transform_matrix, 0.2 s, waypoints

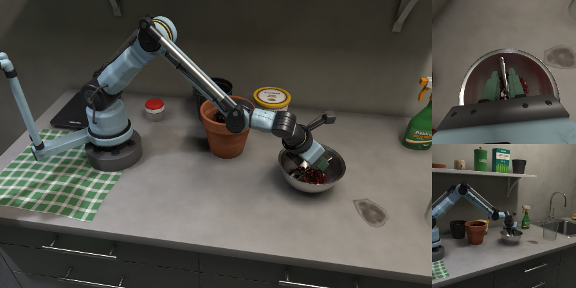R 415 397 60, 9 64 -76, 99 -12 1, 22. Camera 816 -229 661, -64 46 -62, 59 81 0
matrix: 0.088 0.992 0.089 0.415 0.760 -0.125 0.638 0.397 0.644 0.012 -0.765 0.060; gripper: 0.022

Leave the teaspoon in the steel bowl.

matrix: 0.088 0.992 0.088 0.415 0.761 -0.124 0.637 0.397 0.643 0.011 -0.766 0.061
